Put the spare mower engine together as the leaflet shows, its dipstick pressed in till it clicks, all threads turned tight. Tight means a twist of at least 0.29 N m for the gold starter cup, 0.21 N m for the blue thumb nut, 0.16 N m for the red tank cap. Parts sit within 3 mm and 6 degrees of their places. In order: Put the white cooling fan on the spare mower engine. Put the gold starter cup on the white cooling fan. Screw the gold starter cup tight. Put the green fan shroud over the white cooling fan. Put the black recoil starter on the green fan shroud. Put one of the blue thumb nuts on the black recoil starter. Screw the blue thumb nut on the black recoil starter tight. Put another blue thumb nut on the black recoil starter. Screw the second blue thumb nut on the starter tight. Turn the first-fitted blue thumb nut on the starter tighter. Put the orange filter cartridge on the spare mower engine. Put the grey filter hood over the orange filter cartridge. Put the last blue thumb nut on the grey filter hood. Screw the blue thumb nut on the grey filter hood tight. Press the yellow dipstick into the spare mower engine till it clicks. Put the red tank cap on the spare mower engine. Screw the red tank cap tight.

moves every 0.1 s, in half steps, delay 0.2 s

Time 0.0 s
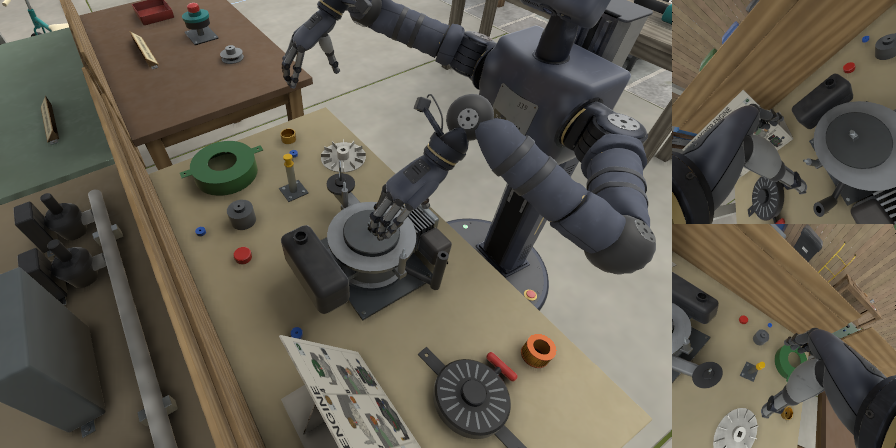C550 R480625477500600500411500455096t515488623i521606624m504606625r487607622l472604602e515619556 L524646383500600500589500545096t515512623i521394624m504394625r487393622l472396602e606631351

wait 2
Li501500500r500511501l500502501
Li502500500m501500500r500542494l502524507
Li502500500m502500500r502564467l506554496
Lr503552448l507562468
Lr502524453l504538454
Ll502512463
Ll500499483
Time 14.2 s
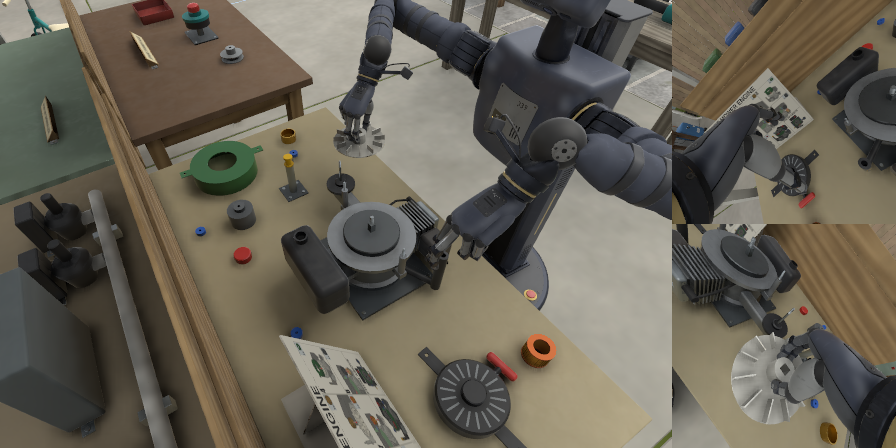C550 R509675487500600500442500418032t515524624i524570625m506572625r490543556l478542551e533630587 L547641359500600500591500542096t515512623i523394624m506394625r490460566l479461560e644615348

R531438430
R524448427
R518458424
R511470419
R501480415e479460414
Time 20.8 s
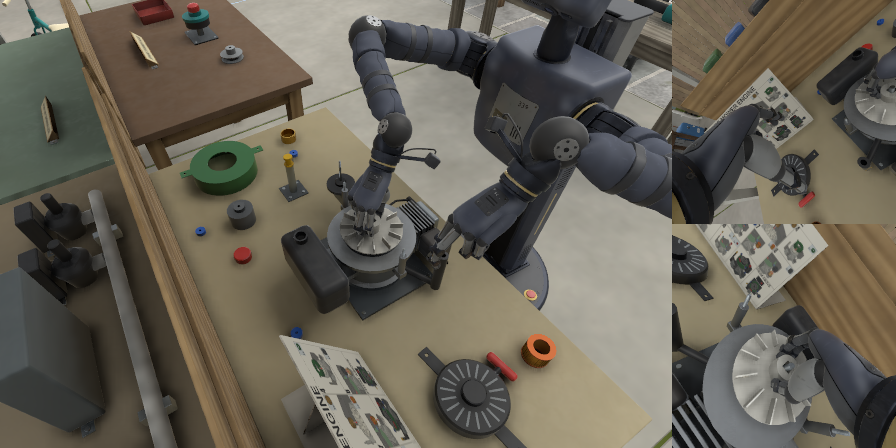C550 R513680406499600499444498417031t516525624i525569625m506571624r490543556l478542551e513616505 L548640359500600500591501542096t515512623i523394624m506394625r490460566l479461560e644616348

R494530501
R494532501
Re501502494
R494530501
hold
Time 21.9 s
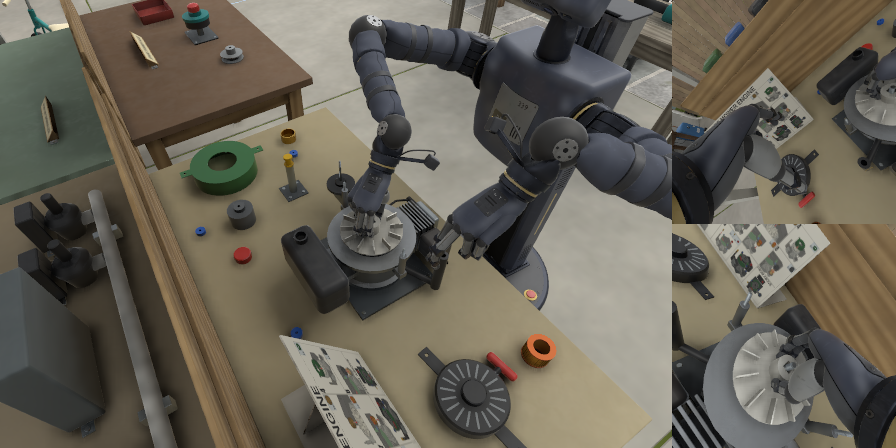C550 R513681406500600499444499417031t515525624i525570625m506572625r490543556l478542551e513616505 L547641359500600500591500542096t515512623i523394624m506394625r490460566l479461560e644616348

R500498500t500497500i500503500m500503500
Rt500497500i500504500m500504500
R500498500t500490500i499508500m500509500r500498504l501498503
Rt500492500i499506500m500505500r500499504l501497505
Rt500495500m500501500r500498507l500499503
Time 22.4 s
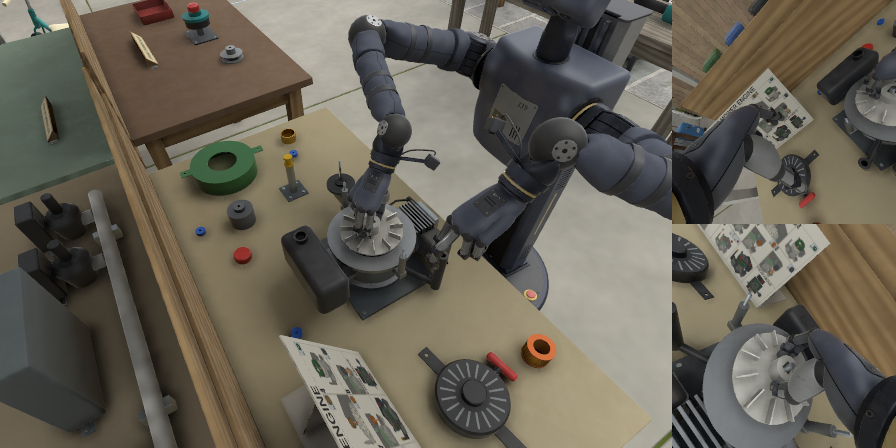C550 R512680406499600500444499417040t516520624i526574625m506577625r490543556l478542551e513615505 L547640359500600500591500542096t515512623i523394624m506394625r490460566l479461560e644616348

R500498500i499501500r500500504l500499505
R500482500i499500500r500500504
R502464500r500500502l501499504
R502446502r500500502l501500502
R497438506t500496500i500504500m500505500
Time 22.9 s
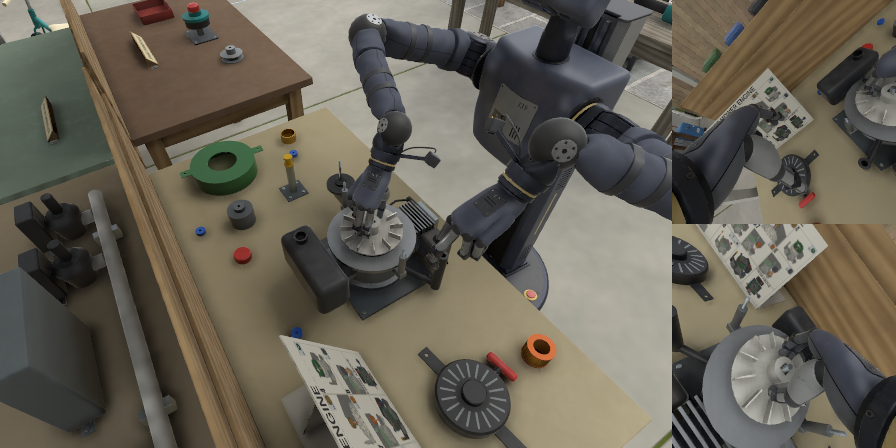C550 R512677406499600500444499417051t515514624i524579625m506579625r490541563l478539558e513614505 L547641358500600500591500542096t515512623i523394624m506394625r490460566l479461560e644615348

R485448528500498500500t500493500i500508500m500508500r500499501
R473462556500496500500r500499501e494484562
R463474579500494498500e491492584
R459480591500494498500e491502594
R457484594500494500500r500500501e495510596
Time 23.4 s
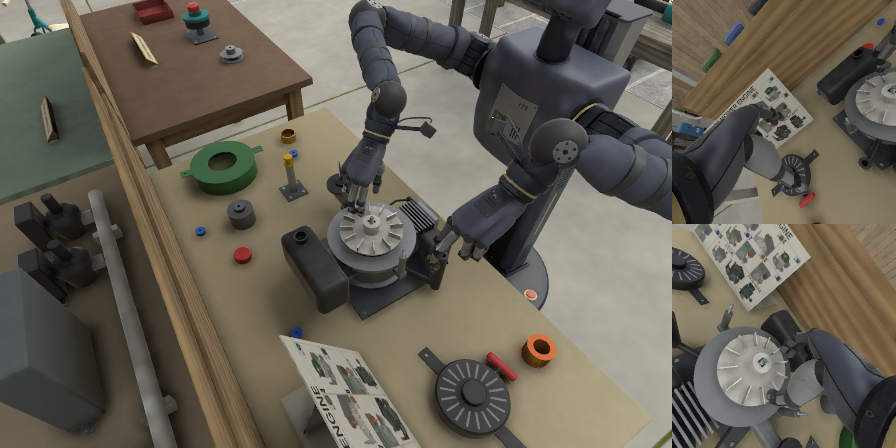C550 R508664414499600500445499416064t515508624i524587625m506587625r490540565l479539559e514609513 L547641358500600500591500542096t515512623i523394624m506394625r490460566l479461560e644616348

R457484592502494500500e500514593
R457482592502494500500e506516590
R457482592500492500500e511518587
R457484592500492500500e514520581
R457484592500494498500e517522575
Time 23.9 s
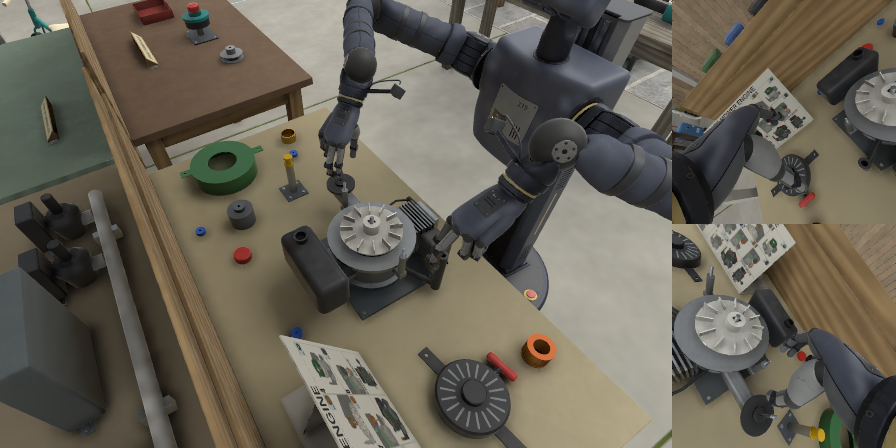C550 R496659440499600500451499413065t515507624i524587625m506587625r490540566l479539559e513612540 L547641358500600500591500542096t515512623i523394624m506394625r490460566l479461560e644616348

R457486592500494498500e521524574
R457490591502494500500
R458498589502494500500
R458508589500494500500
R458520587500492500500
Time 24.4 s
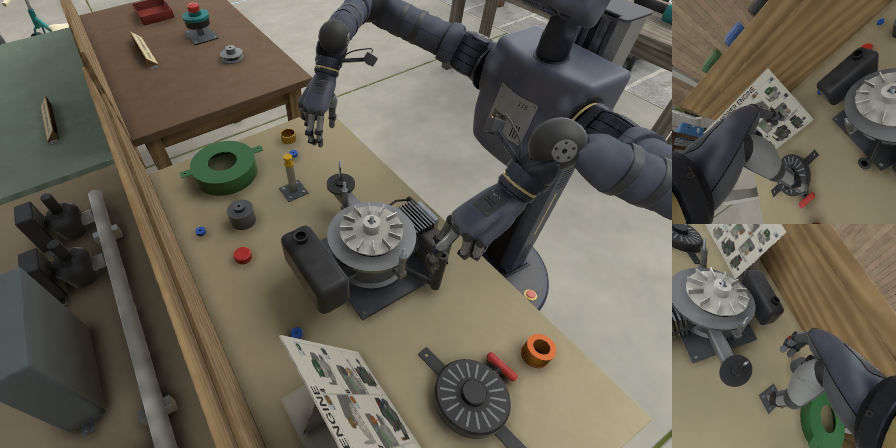C550 R484656466500600500456500410065t515507624i524587625m506587625r490540566l479539559e517618561 L547641359500600500591500542096t515512623i523394624m506394625r490460566l479461560e644615348

R460532585502492500500e523526544
R461540583502494500500
R463546581500494500500
R463550581500494500500
R461550583500494500500
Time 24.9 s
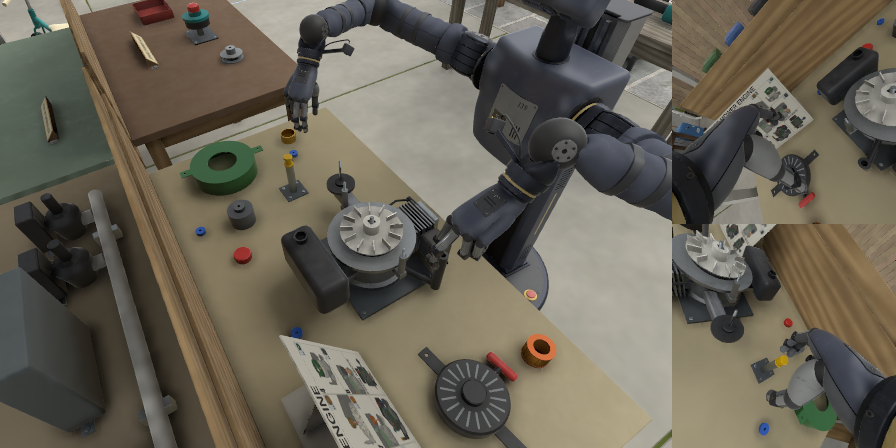C550 R472664489500600500462500407065t515507624i524587625m506587625r490540566l479539559e524627575 L547641359500600500591500542096t515512623i523394624m506394625r490460566l479461560e644616348

R461550583502494500500
R463550581502494500500
R463550581500492500500e510510512
R461550581500492500500
R461550581500494502500
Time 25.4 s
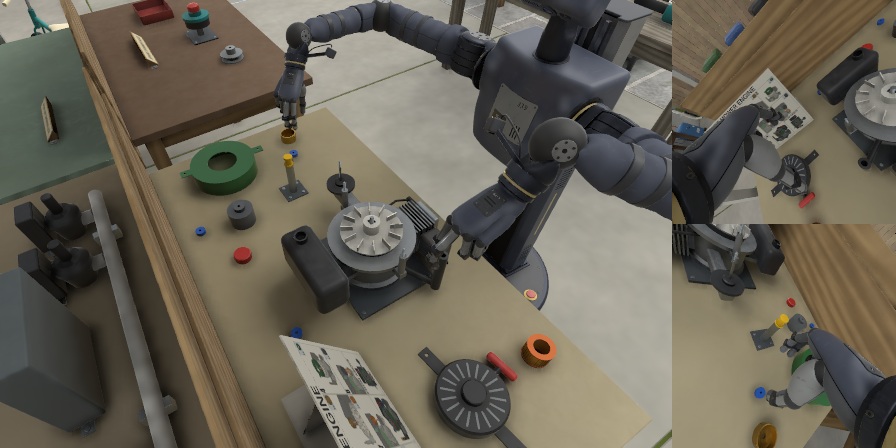C550 R461678512500600500468500405065t515507624i524587625m506587625r490540566l479539559e528635583 L547641359500600500591500542096t515512623i523394624m506394625r490460566l479461560e644616348

R463552581500494500500
R464550577502494500500
R467548568502494500500
R478548547
R488546524
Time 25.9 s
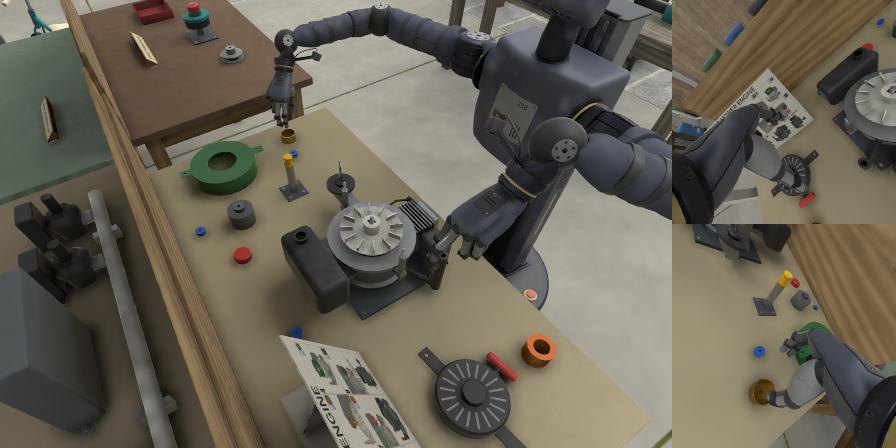C550 R450692534500600500474500403065t515507624i524587625m506587625r490540566l479539559e528639583 L547640359500600500591500542096t515512623i523394624m506394625r490460566l479461560e644616348

R496532510
R500516502
hold
hold
R500500500500498500500
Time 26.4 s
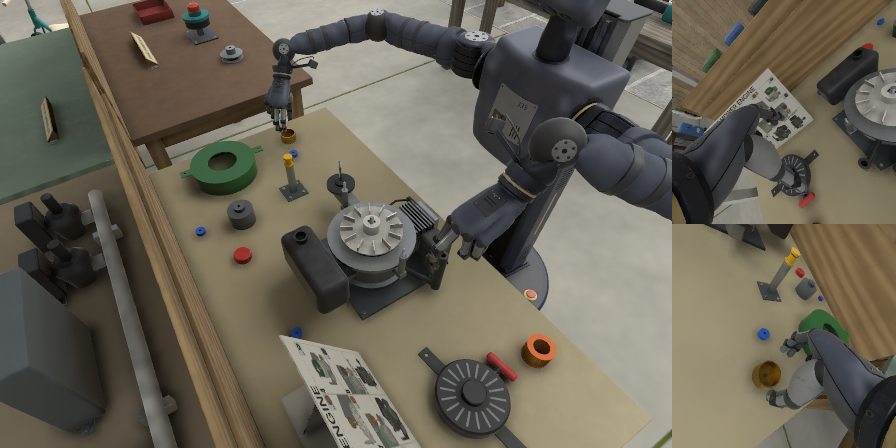C550 R448701539500600500475500403065t515507624i524587625m506587625r490540566l479539559e526642581 L547641359500600500591500542096t515512623i523394624m506394625r490460566l479461560e644616348

hold
hold
R500520500
R500540498
R500542500e497506495
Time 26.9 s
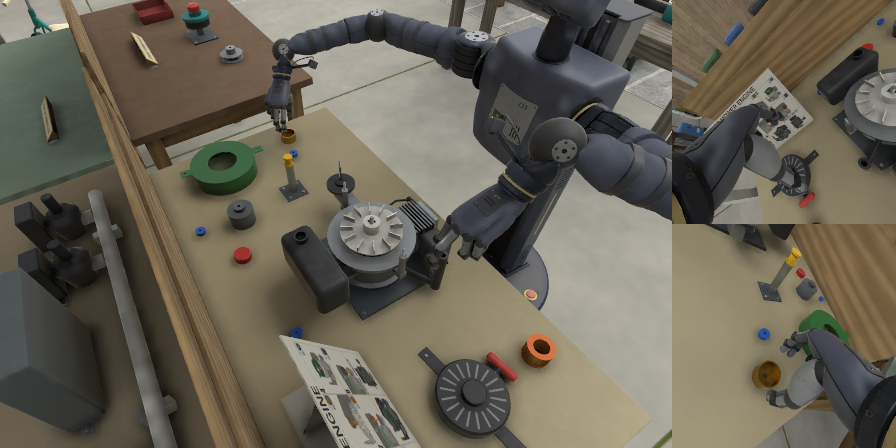C550 R448701539500600500476500403065t515507624i524587625m506587625r490540566l479539559e526642580 L547641359500600500591500542096t515512623i523394624m506394625r490460566l479461560e644616348

R500534500
R500528500
R500526498
R500518500
R500510500
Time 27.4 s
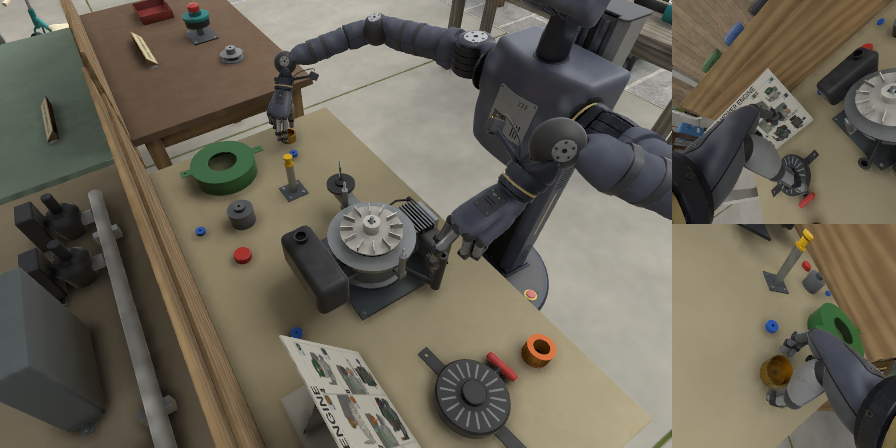C550 R448711539500600500476500403065t515507624i524587625m506587625r490540566l479539559e525645579 L547641359500600500591500542096t515512623i523394624m506394625r490460566l479461560e644615348

hold
hold
Rt500506500i500495500m500496500
Rt500514500i500487500m500488500
Rm500488500
Rt500501500i500497500m500496500
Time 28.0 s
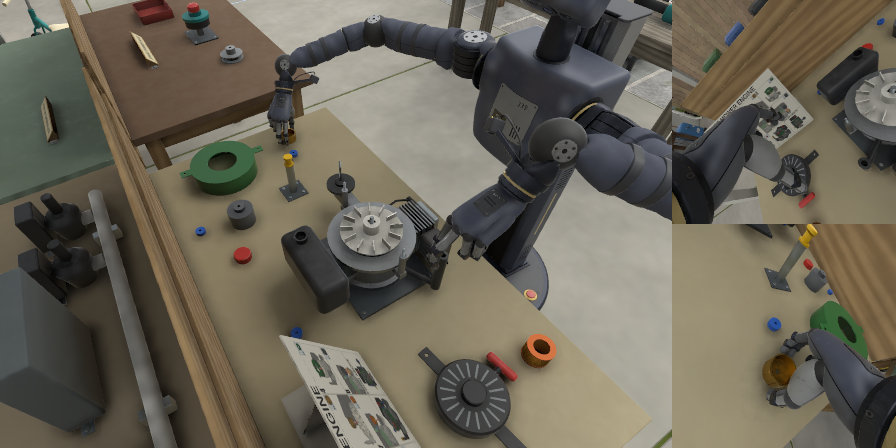C550 R448713539500600500476500403060t515509624i524585625m506585625r490540566l479539559e524646579 L547641359500600500591500542096t515512623i523394624m506394625r490460566l479461560e644616348

Rt500504500i499500500r500500499
Rt501513498i499496499m500497498r500500497l500500498
Rt501520497i499492499m500493498l501500497
Ri499491499r500500497
R500496500t501519496i499488498m500489498r500500497l501501497
R500476500
R500454500r500500497l500500498
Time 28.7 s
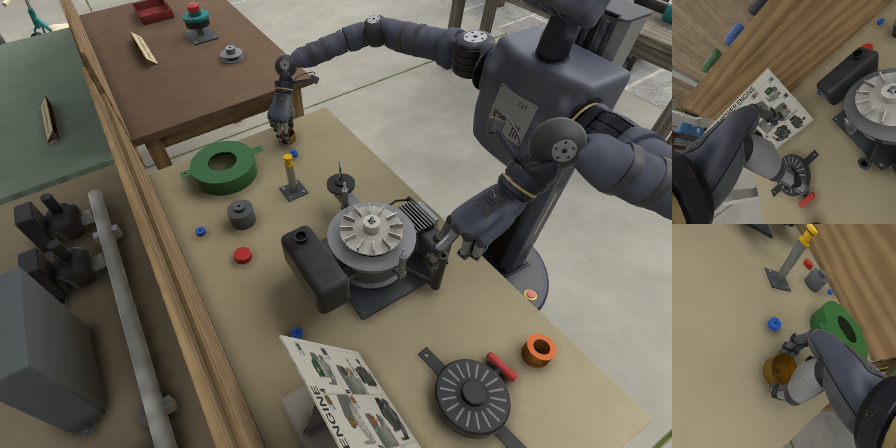C550 R448713539500600500476500403045t515518624i524578625m506578625r490540563l479539557e524646579 L547641359500600500591500542096t515512623i523394624m506394625r490460566l479461560e644616348

R502438500r500500497l500500498
R502430498
R505426495t501520496i499489499m500491498r500501497l500501498
R512432488
R530454466e519482519 Le500500500
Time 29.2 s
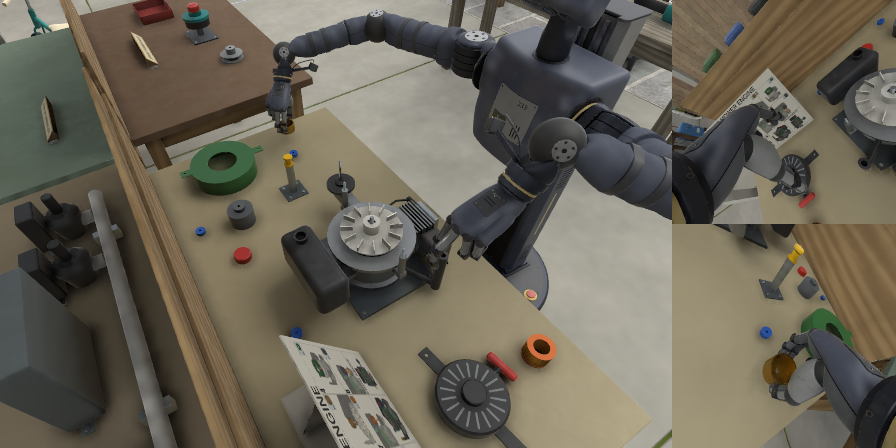C550 R448701539500600500476500403045t515518624i524577625m506577625r490540559l479540553e526642581 L547641359500600500591500542096t515512623i523394624m506394625r490460566l479461560e644615348

R547478445r500501499l500501499e525488524
R557492436e527496524
R559498434e525500522
R559500432r500501499e520502517
R559498434e514502512
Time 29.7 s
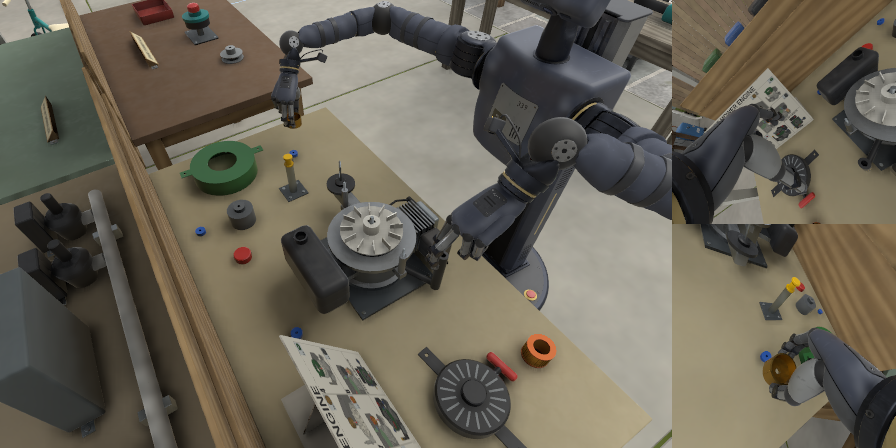C550 R457691528500600500476500403045t515518624i524577626m506577625r490542557l478542551e531639586 L547641359500600500591500542096t515512623i523394624m506394625r490460566l479461560e644615348

R549498445e507498505
R537498459
R522498475
R510500489
hold
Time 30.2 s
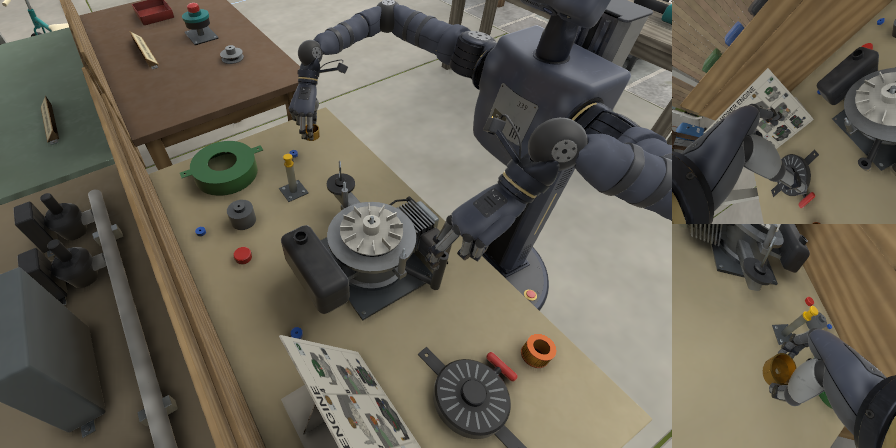C550 R472691513500600500476500403045t515518624i524577626m506578625r490542556l478542551e534639589 L547641358500600500591500542096t515512623i523394624m506394625r490460566l479461560e644615348

hold
hold
B504500500
B515500500
B529500500
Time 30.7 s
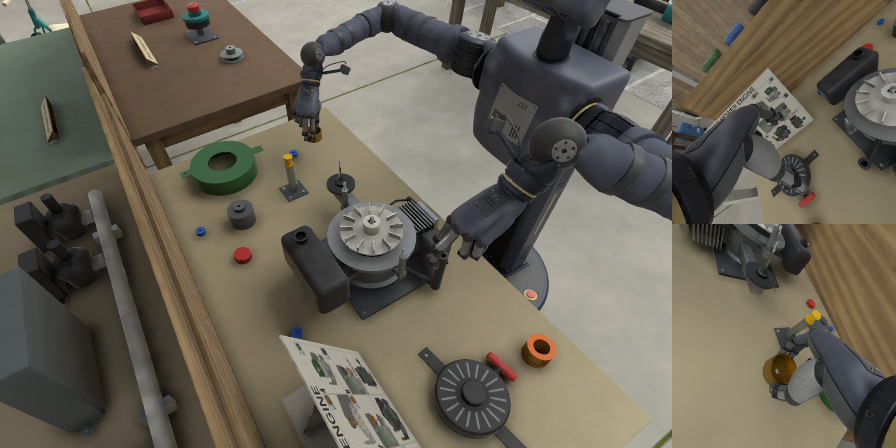C550 R473691511500600500476500403045t515518624i524577626m506578625r490542556l478542551e534639589 L547640359500600500591500542096t515512623i523394624m506394625r490460566l479461560e644615348

B542500500
B552500500
B556500500
B555500500
B549500500
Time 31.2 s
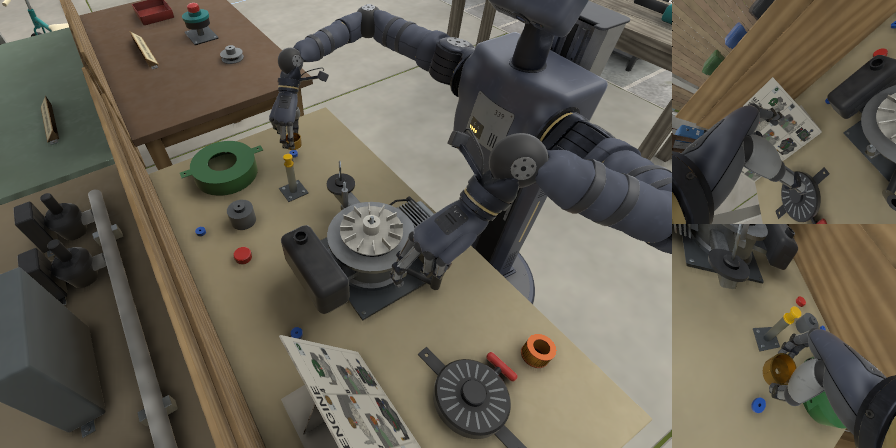C550 R454691502500600500476500403045t515518624i524577626m506578625r490542556l478542551e518639581 L528641349500600500591500542096t515512623i523394624m506394625r490460566l479461560e628616340

R504496501 B538500500
B525500500
Rt503520496r499501500
hold
hold
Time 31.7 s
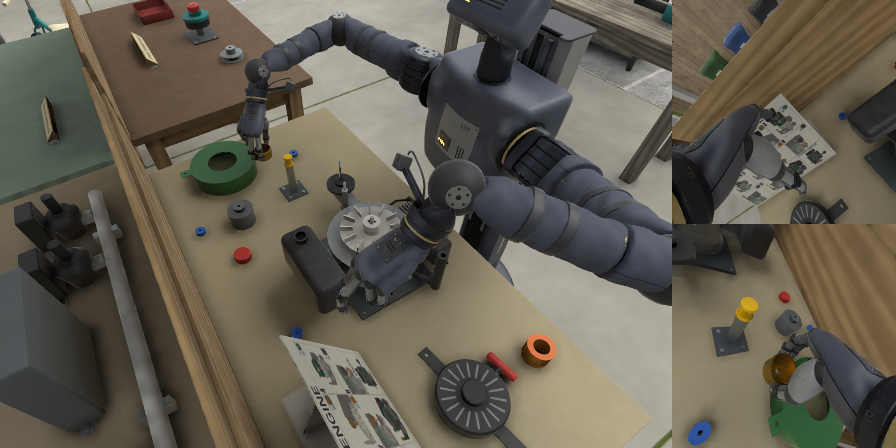C550 R435691492500600500476500403045t515518624i524577626m506578625r490542556l478542551e497639570 L509641339500600500591500542096t515512623i523394624m506394625r490460566l479461560e607615329

R502496500500502502500
hold
hold
hold
hold
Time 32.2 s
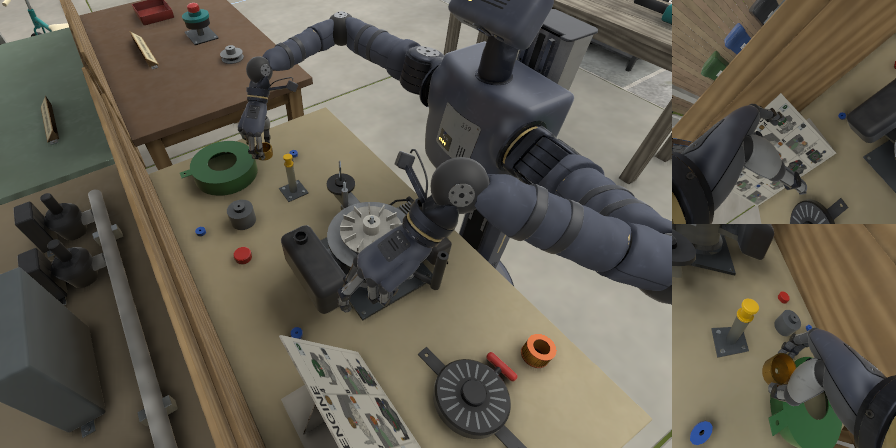C550 R435691492500600500475500403045t516518624i524577626m506577625r489543556l478542551e497639570 L510641340500600500591500542096t515512623i523394624m506394625r490460566l479461560e607615329

R512480488500496500500
R525458471500490500500
R535440459500486500500
R542430450500484500500t500520496
R545424448500484500500
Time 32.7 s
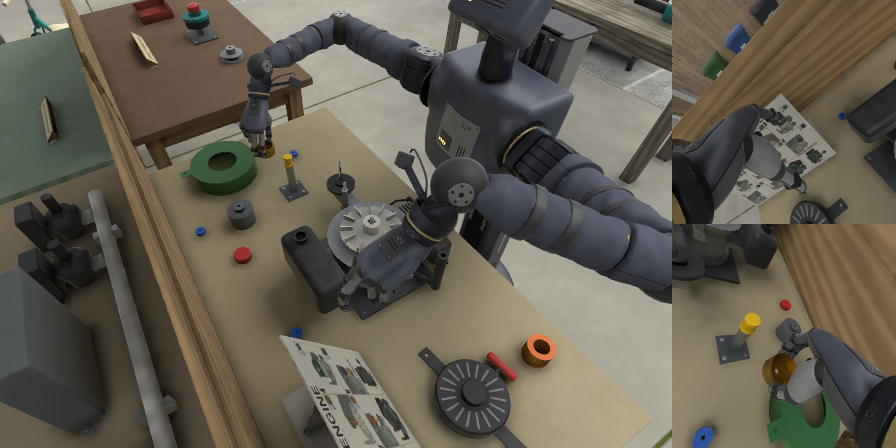C550 R439685488499600500480500402045t516518624i524577626m506577625r489543556l478542551e497638570 L510641340500600500591500542096t515512623i523394624m506394625r490460566l479461560e607615329

R545424448500484500500
R545428448500482498500
R545432446500482498500e476472472
R549438443500484500500e478466470
R552448441500484500500e478472470
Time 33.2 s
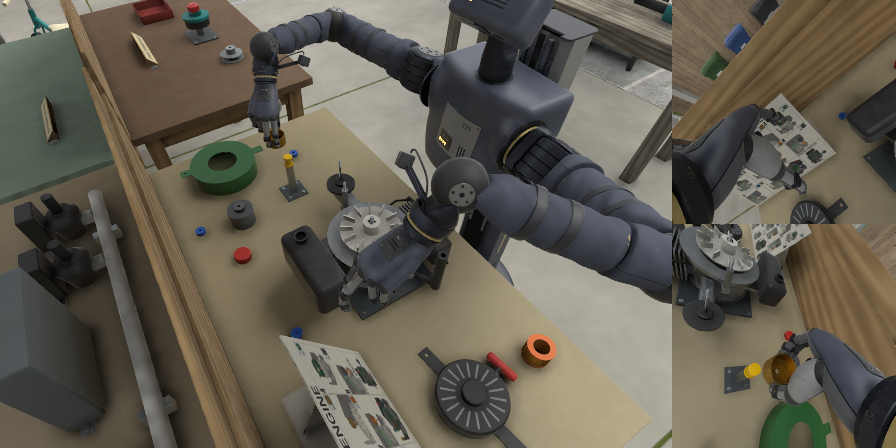C550 R452665474500600500496500400045t515518624i524577626m506577625r489543556l478542551e492633565 L510641340500600500591500542096t515512623i523394624m506394625r490460566l479461560e607615329

R554462438500482500500e475474464
R557474432498482500500e474472457
R560484428498484500500
R564492427500484498500
R564496425500482498500
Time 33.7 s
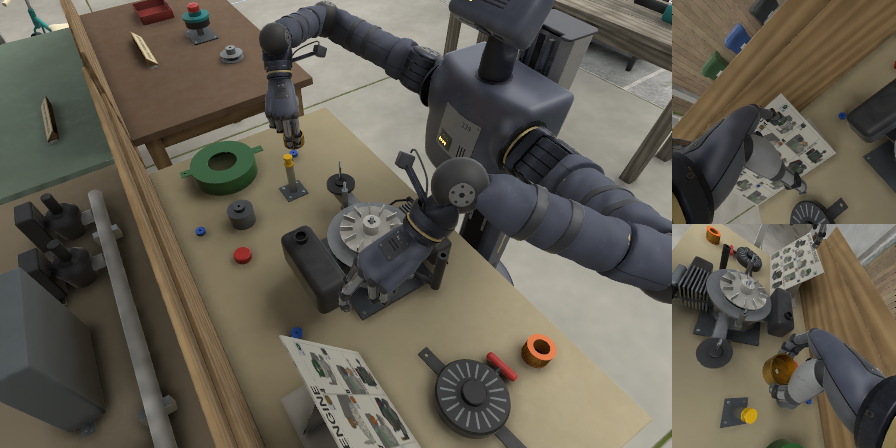C550 R467654457499600500513500401045t515518624i524577626m506577625r489543556l478542551e485625555 L510641340500600500591500542096t515512623i523394624m506394625r490460566l479461560e607615329

R564500425500482500500e473478441
R564500425498484500500e477474438
R566498425498484500500e478476432
R566498425500482500500e480478424
R564500425500482500500e482480418
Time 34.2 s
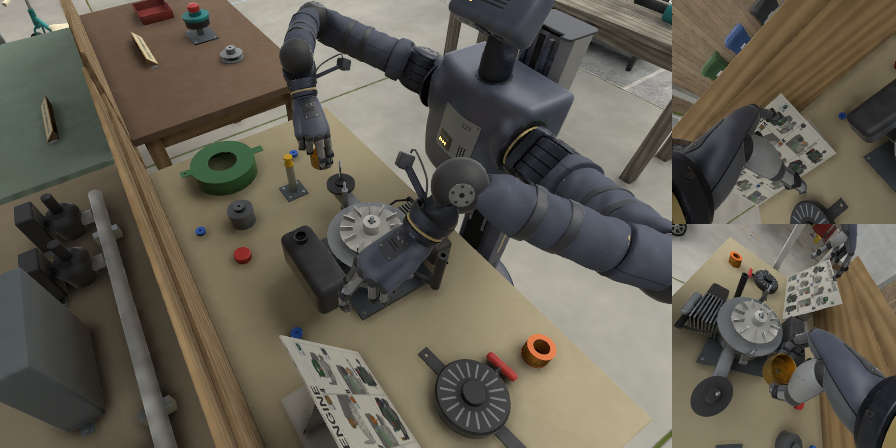C550 R485653436500600500529500404045t515518624i524577626m506577625r489543556l478542551e478619538 L510641340500600500591500542096t515512623i523394624m506394625r490460566l479461560e607615329

R564500425498484500500e487482417
R564504425498484500500e491484416
R562516429498484500500e493492414
R557530436500484500500e494502420
R540538454500488500500e495512441
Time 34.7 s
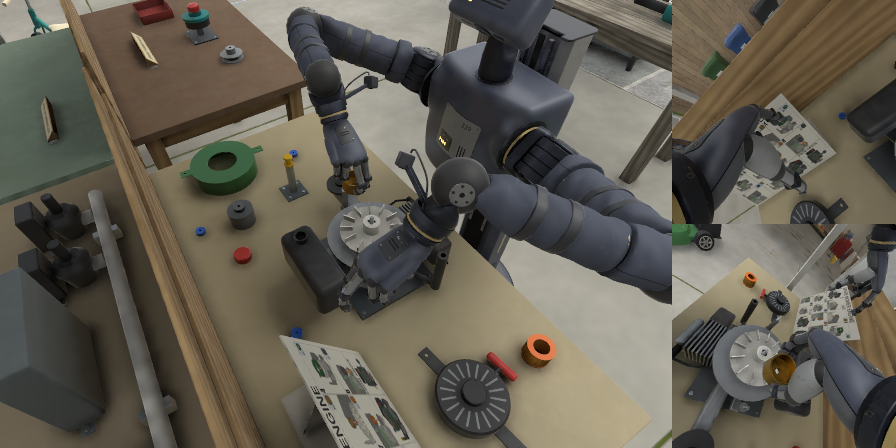C550 R504655415499600500544500410045t515518624i524577626m506577625r489543556l478542551e474613515 L510641340500600500591500542096t515512623i523394624m506394625r490460566l479461560e607616329

R525540471498492500500e495516465
R510530489e496514487
R502516500e498506498
R500506502
hold
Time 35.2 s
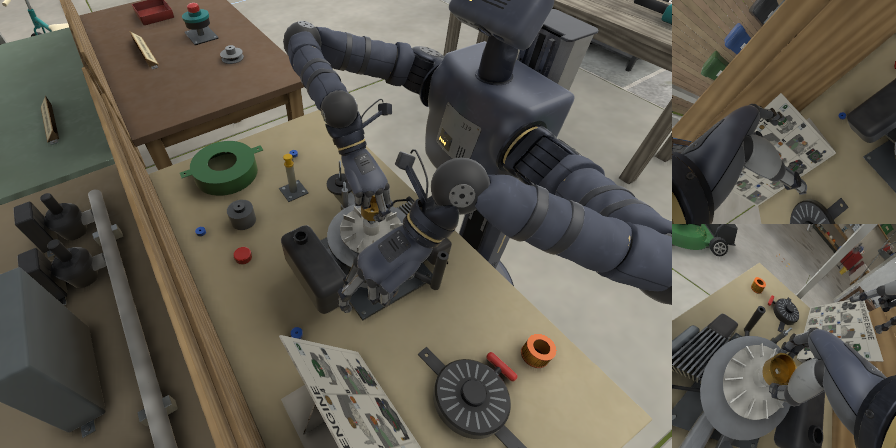C550 R512664406500600500552500414045t515518624i524577626m506577625r489543556l478542551e473615501 L510641340500600500591500542096t515512623i523394624m506394625r490460566l479461560e607615329

hold
hold
R500506500
R500516500
R502520500
R500520500
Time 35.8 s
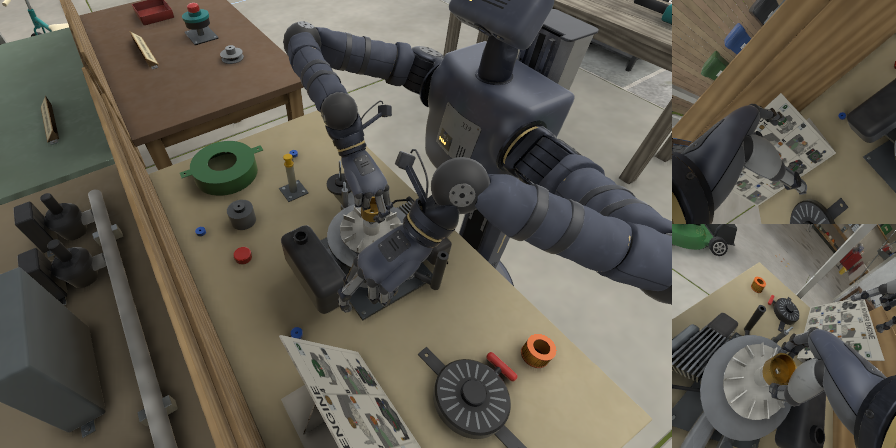C550 R512665406500600500551500414045t515518624i524577626m506577625r489543556l478542551e473616501 L510641340500600500591500542096t515512623i523394624m506394625r490460566l479461560e607615329

R500516500t502520496
R502512502
hold
R500502500
hold
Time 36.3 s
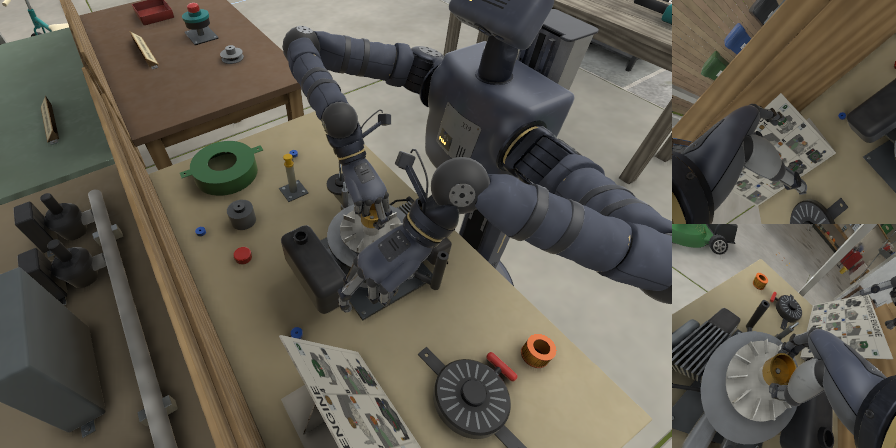C550 R512670406500600500551500414045t515517624i524577626m506577625r489543556l478542551e472618501 L510641340500600500591500542096t515512623i523394624m506394625r490460566l479461560e607615329

hold
R500502500500510498500
R502502500500520498500
R502502500500526500500e511466506
R502502500500534500500
R502502500500552500500e532424503
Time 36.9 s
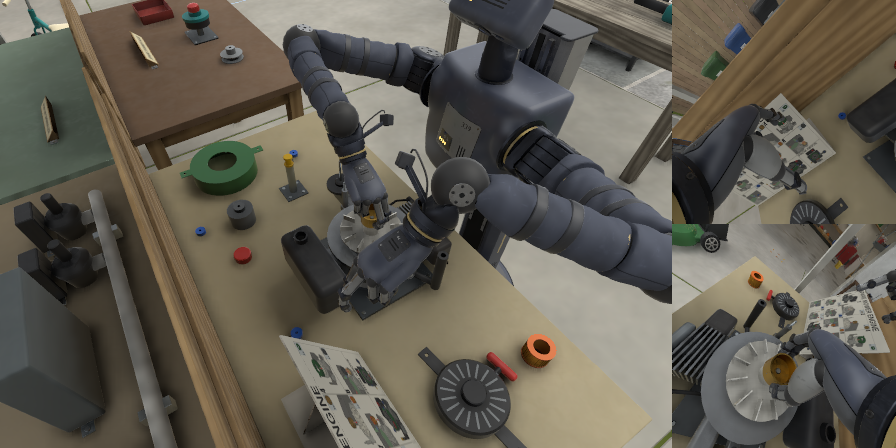C550 R512670406500600500545499411045t515517624i524577626m506577625r489543556l478542551e472617501 L510641340500600500591500542096t515512623i523394624m506394625r490460566l479461560e607615329

R500502500502566500500
R502502500502570500500
R502502500500572500500t504520496i498489498
R502502500500574500500e520476463
R502502500500580500500
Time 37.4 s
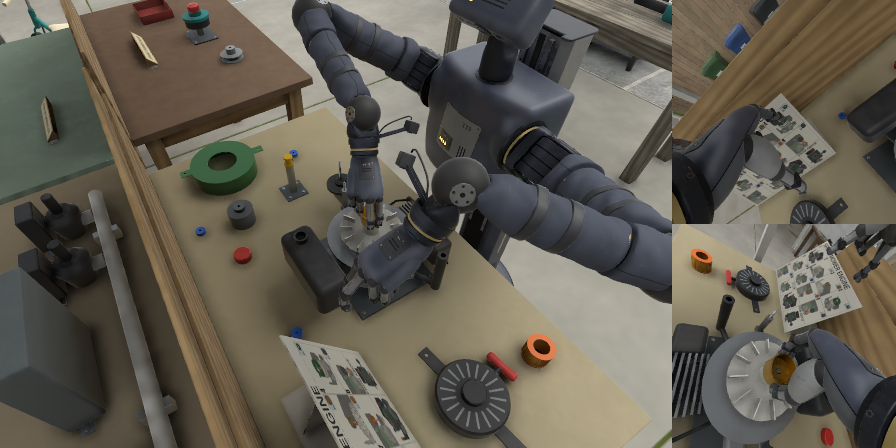C550 R512670406500600500496500400045t514518624i524577626m506577625r489543556l478542551e481598501 L510641340500600500591500542096t515512623i523394624m506394625r490460566l479461560e607615329

R502502500500590500500
R502502500502598500500
R502502498502600500500
R502502498502600500500
R502502500502600500500e532516414
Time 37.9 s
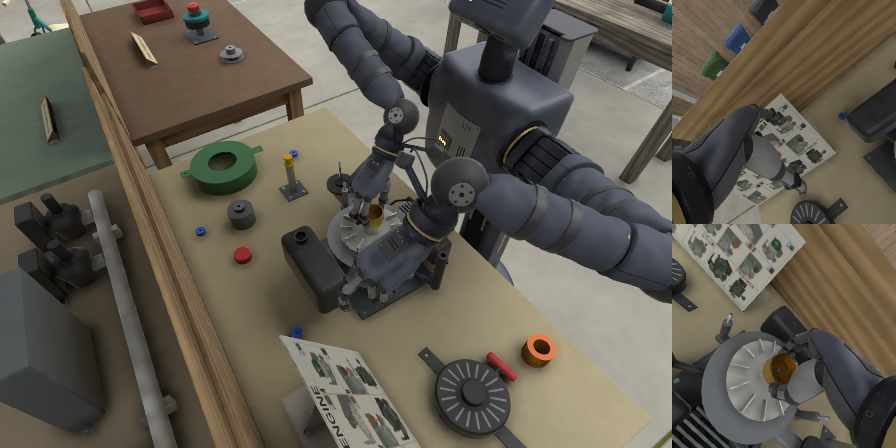C550 R512670406501600500425500434045t516518624i524577625m506577625r489543556l478542551e491589486 L510641340500600500591500542096t515512623i523394624m506394625r490460566l479461560e607615329

R502502498502600500500e495564418
R502500498500600500500e481586426
R502500500500600498500
R502500500502600498500
R502500500502590500500
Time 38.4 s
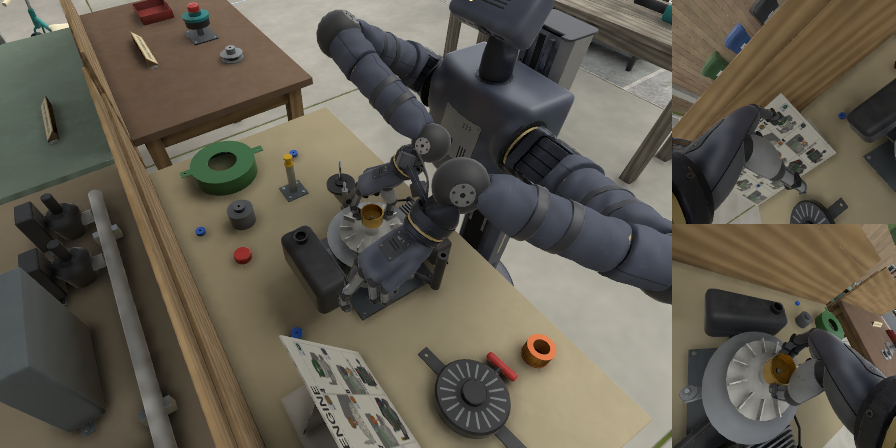C550 R512670406500600499403500523045t516518624i524577625m506577625r489543556l478542551e496598464 L510641340500600500591500542096t515512623i523394624m506394625r490460566l479461560e607616329

R502500500502570500500
R502500500500544498500t501510498i499494499m500496499e514496486
R502500500500520498500t499500500i500499500m500499500
R502500500500506500500t500498500i500501500m500502500
Rt500497500i500503500m500503500
